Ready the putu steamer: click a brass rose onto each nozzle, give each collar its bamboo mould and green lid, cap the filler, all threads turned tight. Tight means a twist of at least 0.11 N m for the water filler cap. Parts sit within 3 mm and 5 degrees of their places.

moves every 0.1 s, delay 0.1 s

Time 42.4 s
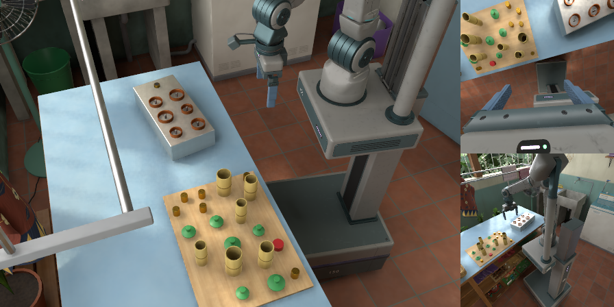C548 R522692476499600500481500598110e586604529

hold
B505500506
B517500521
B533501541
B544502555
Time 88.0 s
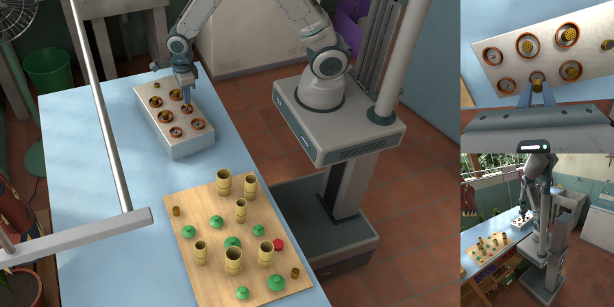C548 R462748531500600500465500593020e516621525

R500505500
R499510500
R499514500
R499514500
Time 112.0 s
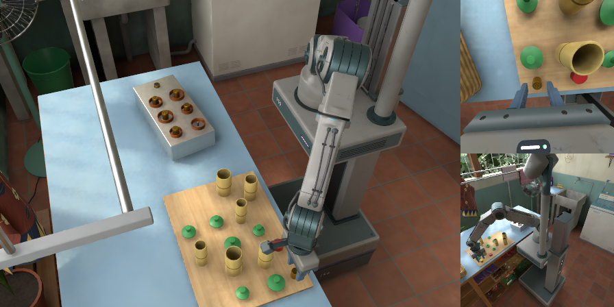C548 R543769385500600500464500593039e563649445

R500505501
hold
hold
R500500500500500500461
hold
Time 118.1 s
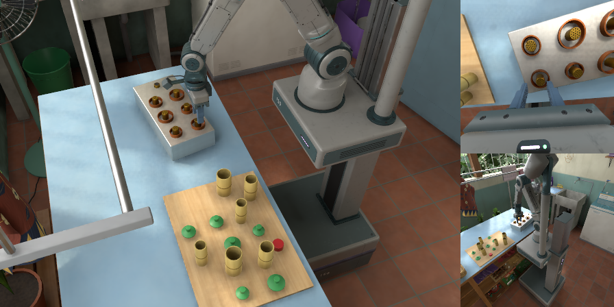C548 R474747509500600500464500593054e523618511

R532494454
R533499453
R534501452e520497477
R534501452e520498477
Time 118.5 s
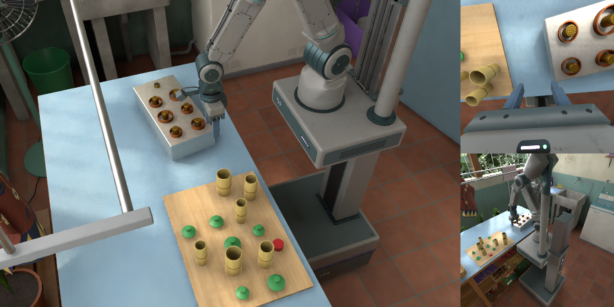C548 R487745491500600500464500593056e534614504

R534502451e518499479
R533502452
R533501452
R534502452
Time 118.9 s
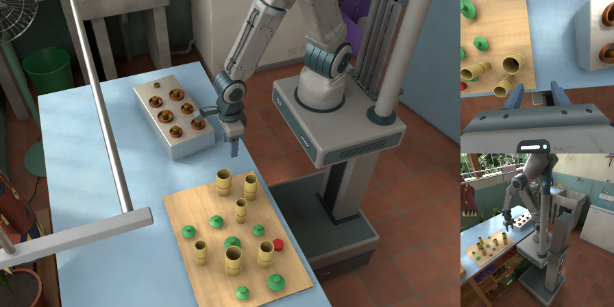C548 R501746471500600500464500593056e542614495

R533504453
R527509461500500500500
R518514474
R509514486
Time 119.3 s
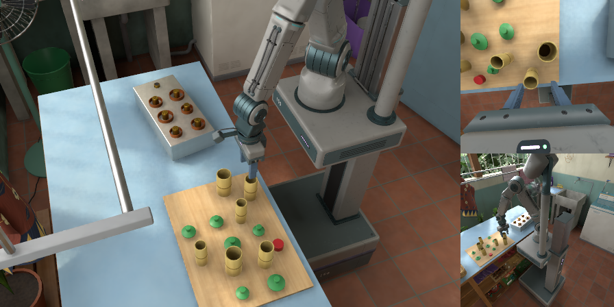C548 R513748453499600500464500593056e548615487

R504508495
hold
hold
R499500501
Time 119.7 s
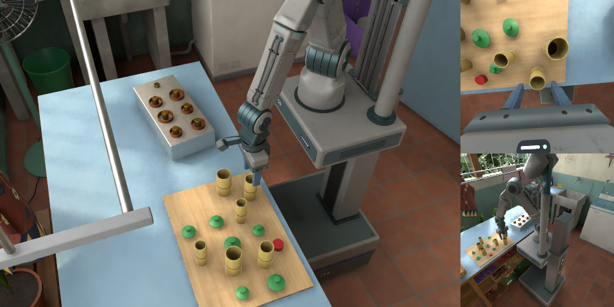C548 R515751451500600500464500593056e548617482

hold
R500502501
R500512500
R499522500
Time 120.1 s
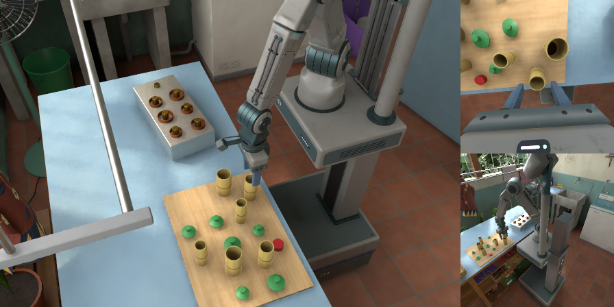C548 R515752451500600500464500593056e547618483

R499524500
R500518500
R500510501
hold
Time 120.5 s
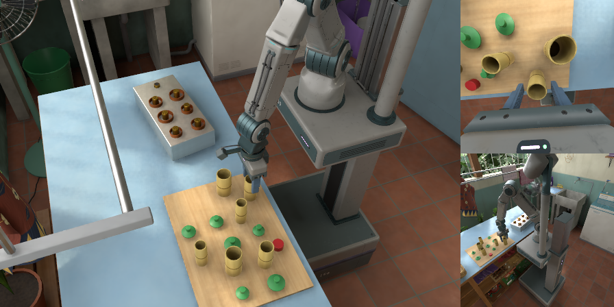C548 R514760451500600500464500593056e543622477

hold
R501500500500500500460
R500500500500500500460
R500500500500500500460
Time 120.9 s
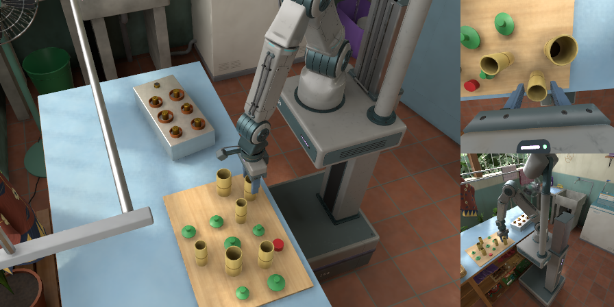C548 R514761451500600500464500593040e542623477

R500500500500500500490
R500500500500500500490
R500500500500500500490
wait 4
R499486501
R497470504
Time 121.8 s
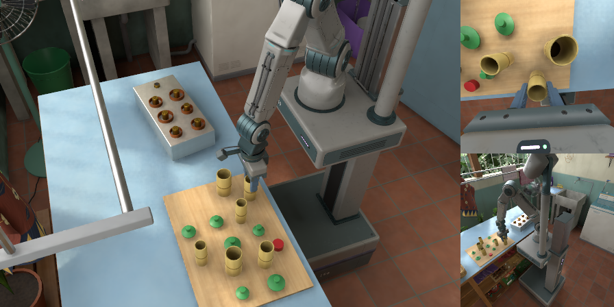C548 R514761451500600500464500593038e542623477

R491454510
R484447518
R474449528
R466456537
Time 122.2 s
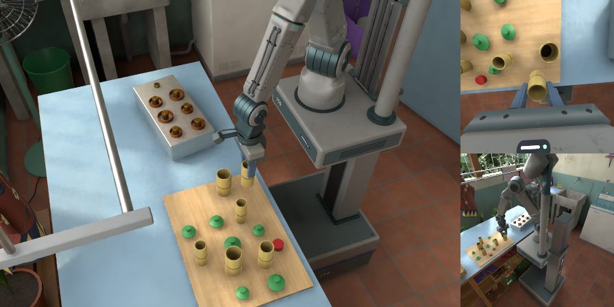C548 R511744455499600499464500593038e549614489

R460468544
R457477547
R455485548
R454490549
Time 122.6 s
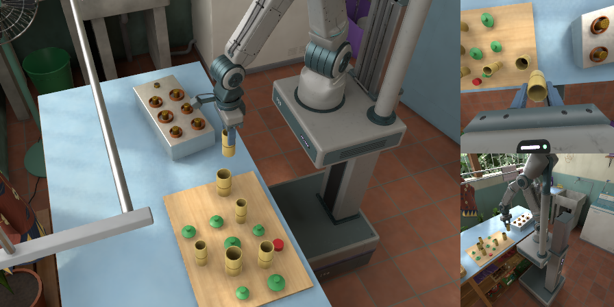C548 R496730472500600500464500593038e549609503

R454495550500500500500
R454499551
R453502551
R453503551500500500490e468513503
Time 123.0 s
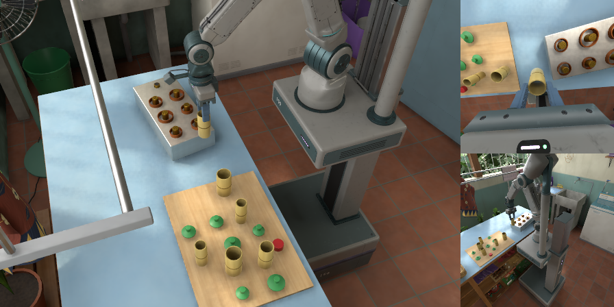C548 R477727492500600500464500593028e541611507

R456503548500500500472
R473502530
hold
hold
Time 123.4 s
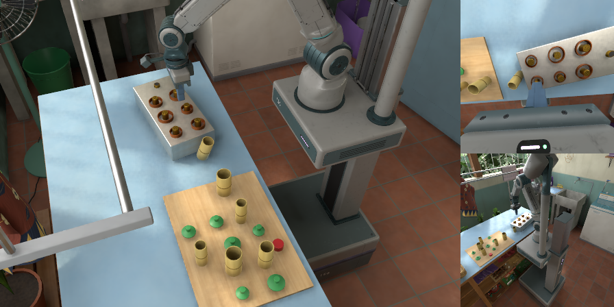C548 R460728510501600500464501593000e529616508

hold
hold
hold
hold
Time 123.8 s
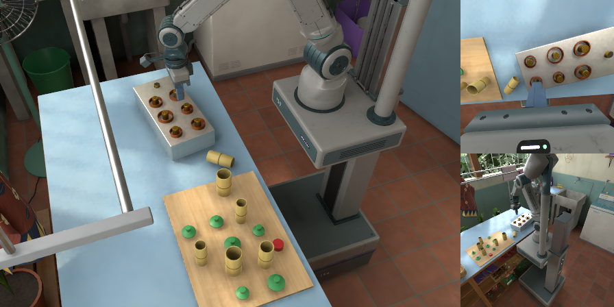C548 R460728510500600500464500593000e529616508

R507506494500500500540
R515514488500502499540
R525522480501510495540
R531527476503520491523
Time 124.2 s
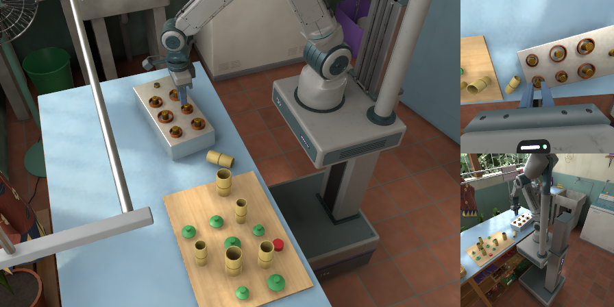C548 R463731508501600500465501594031e529616507

R534531474503525488500
R535533473502526488500
R533535475500526488500
R530537476499526488500
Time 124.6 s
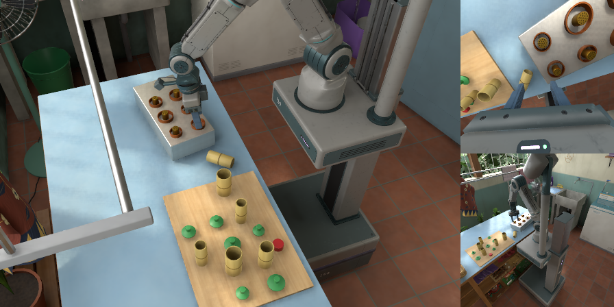C548 R476743498515599500496500600054e526620499

R525540479498526488500
R519541483497525489500
R511536490497516493500
R505527496498506497500
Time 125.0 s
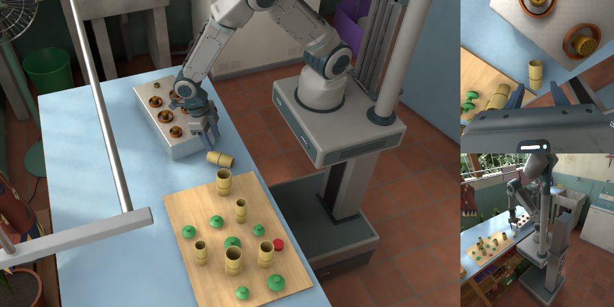C548 R487759489530595490532500595054e516629493

R502515499
R501506500500500500500
hold
hold
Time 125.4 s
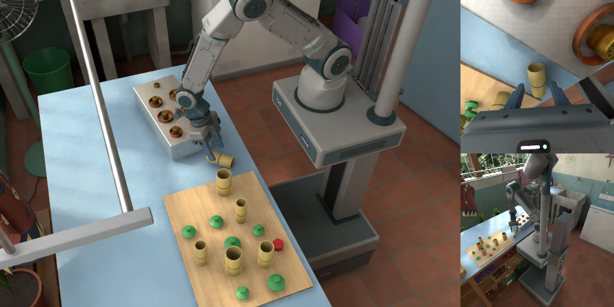C548 R488767488532594487538500593054e510634493

R502507499
R505515499
R506519498
R506517498
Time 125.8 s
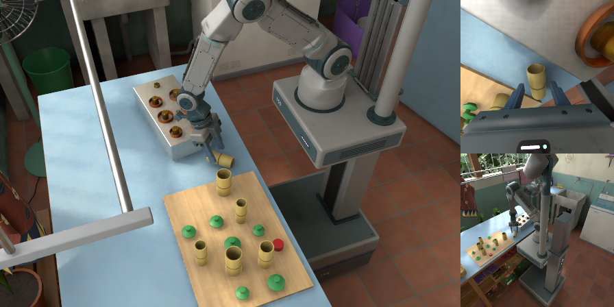C548 R489770488532594487538500593054e509636492

R505513498
R504509499
R502505499
hold
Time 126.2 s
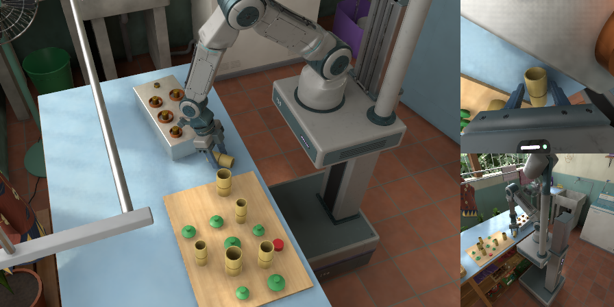C548 R491775487532594487538500593054e506639491

hold
R499500500500500500460
R500500500500500500460
R500500501500500500463
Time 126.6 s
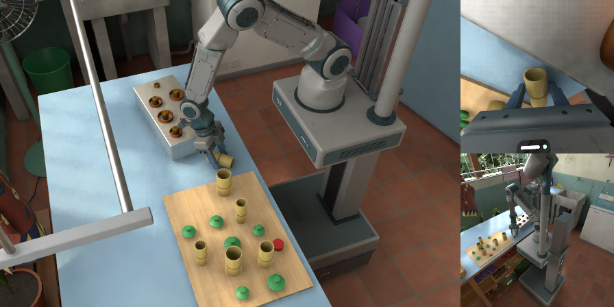C548 R491776487532594487538500593038e505640491

hold
hold
hold
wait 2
R500488500e509492497
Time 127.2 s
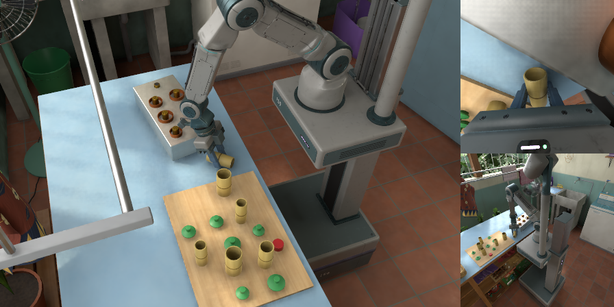C548 R491776487532594487538500593038e505640492

R498476501501501502500
R493463504505508510500
R486457509510517518500
R480455515514522522500
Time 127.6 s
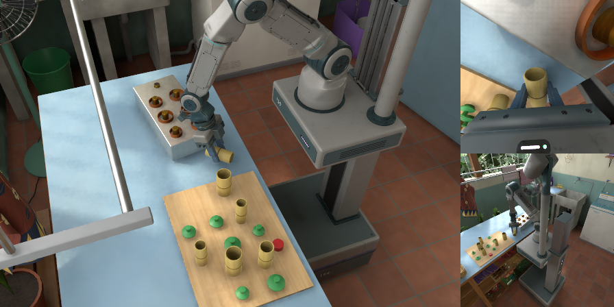C548 R490768488526596488541500591038e513633491

R475458521517522523500
R469464527519522521500
R465469532520522520500
R461475536522522519500
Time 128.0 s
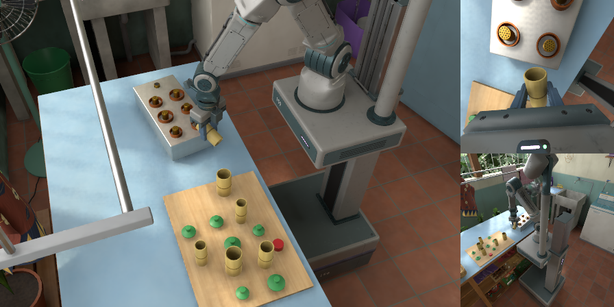C548 R480750495494600506567500574038e534621486

R459480538524522517500
R458485540525522515500e503558429
R459489541526522514500
R461491542527522512500
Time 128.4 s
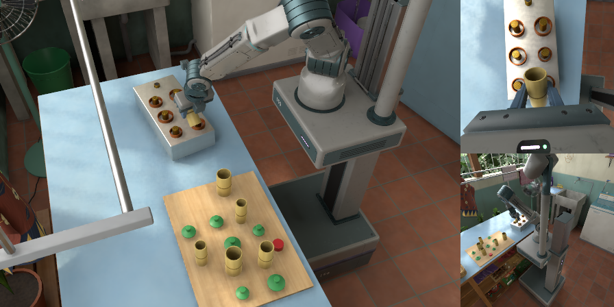C548 R465742510479589539587499549038e541634463

R462493541528522509500
R462494542528522507500
R464495541528522505500
R466496539528522502500
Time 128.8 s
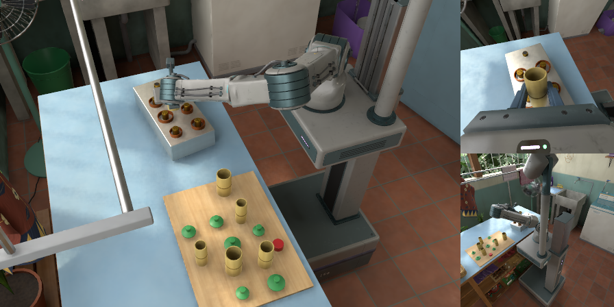C548 R449738526486565575598500519038e530670445

R469499535526520500500
R476505527517513499500
R484509518507505500500
R492506509
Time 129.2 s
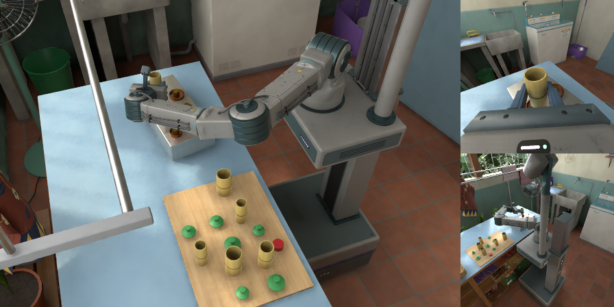C548 R436737540508535593600500491038e511700452

hold
hold
hold
hold
hold
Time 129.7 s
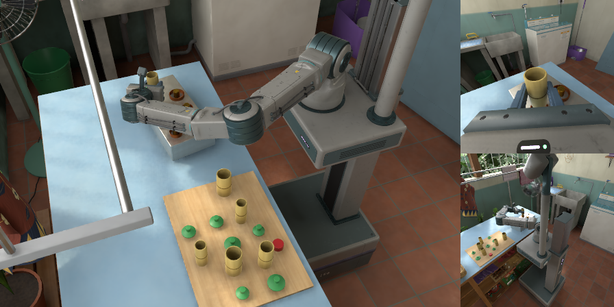C548 R434739542508535593600500491038e509702454

R499501498
R499504496
R499509497
R500514499
R500515500
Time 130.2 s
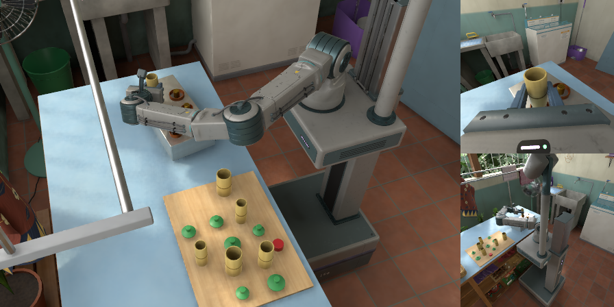C548 R434741541508535593600500491038e509702454

R500514500
R500511500
R501509500
R501506500
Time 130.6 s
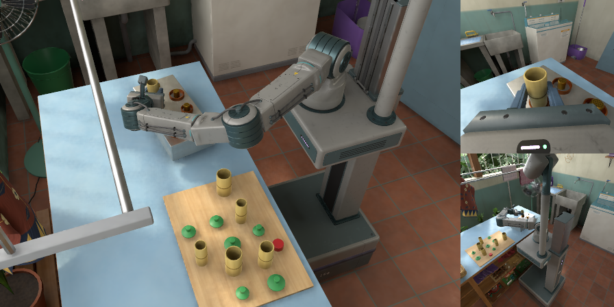C548 R434746541508535593600500491038e508706455

R500504500500500500514
hold
hold
hold
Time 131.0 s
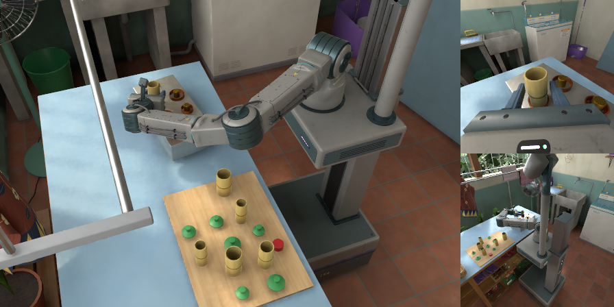C548 R434748541508535593600500491052e508707455

hold
hold
R500487500
R499472500499498500500
R497458499493489500500
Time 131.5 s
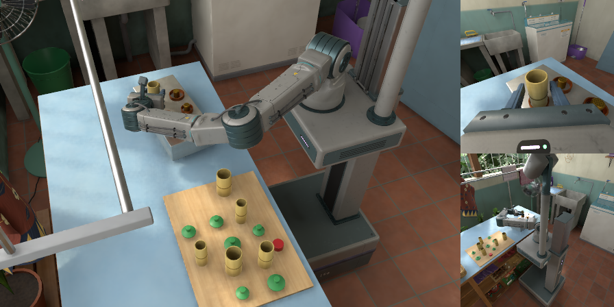C548 R433745541508535593600500491052e508706455

R495453497487479500511
R501456487483473499500
R509468476483471497500
R519488464484471495500
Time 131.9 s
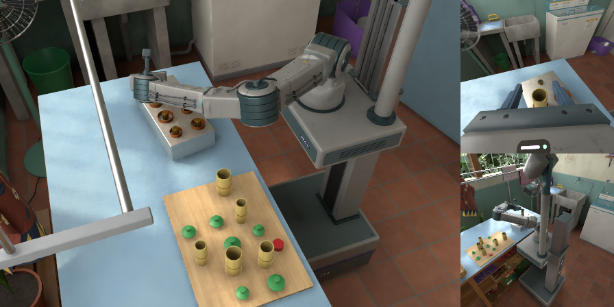C548 R433728538482551584598500521063e517681450

R526504455484472494500
R530512450485472492500
R532513450485472491500
R533513450486472489500
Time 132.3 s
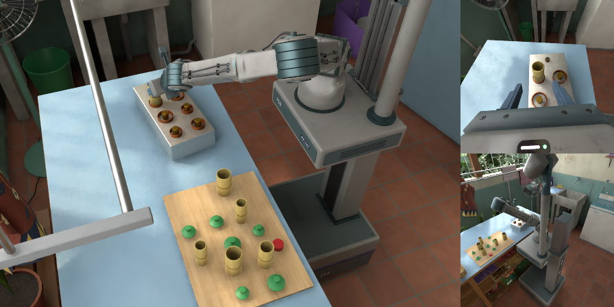C548 R444729520459570558581499558063e537650452

R533513450487472488500
R533513450489472486500
R535513450490472485500
R536512451491472484500
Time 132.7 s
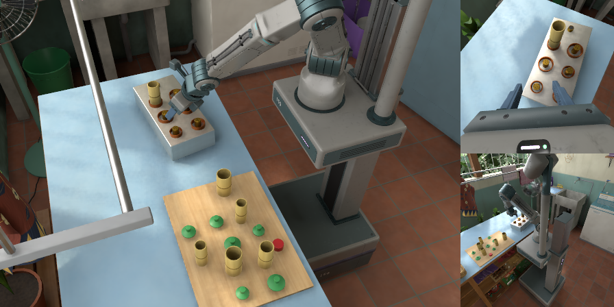C548 R458735499456585528552499585063e547627469

R536512451493472484500
R536511452495472483500
R538512453496472482500
R538512454498472482500
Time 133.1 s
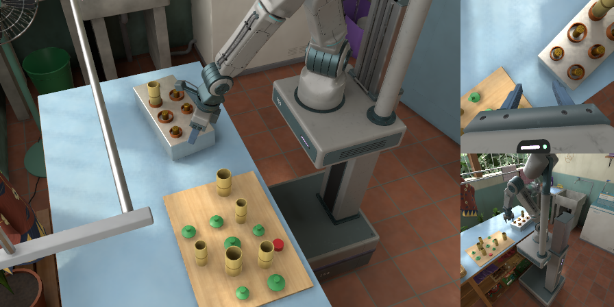C548 R474740480470595505514499599063e546616486

R538512455500472482500
R538512455502472482500
R536514460503474483500
R525518473502483488500
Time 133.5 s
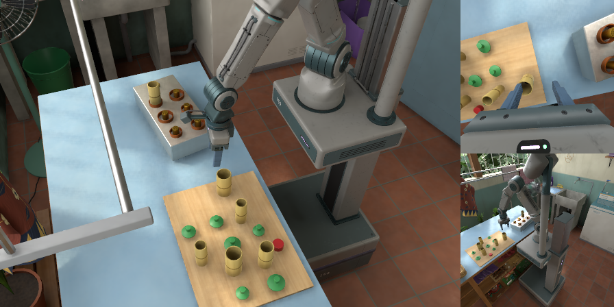C548 R489744461493600499474499596063e542616489

R512521486
R504515495
hold
hold
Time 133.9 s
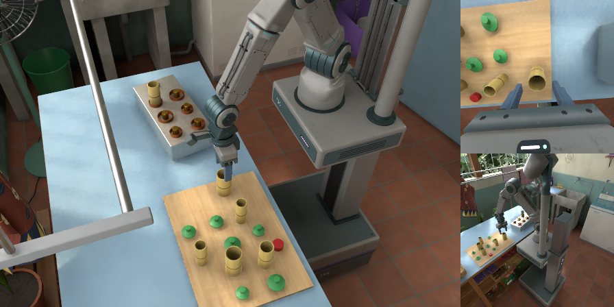C548 R494751456500600500464500593063e537621484

hold
R500512500
R500523500
R500526500
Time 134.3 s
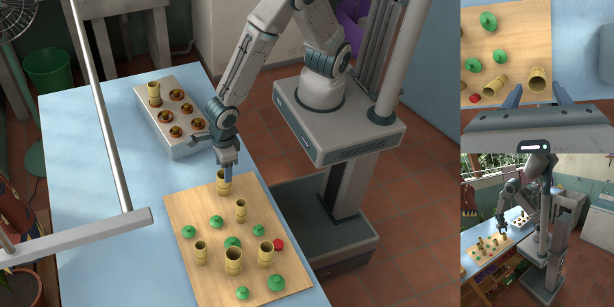C548 R495754456500600500464500593063e536622483

R499519501
R500510501
hold
hold
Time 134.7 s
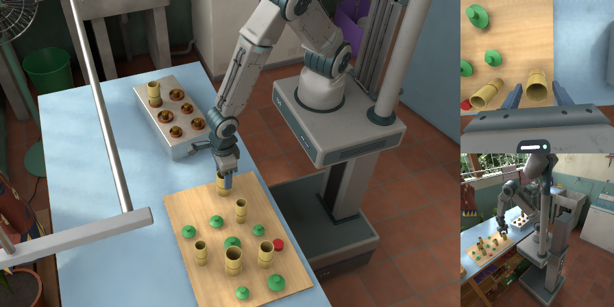C548 R494761456500600500464500593063e531626479

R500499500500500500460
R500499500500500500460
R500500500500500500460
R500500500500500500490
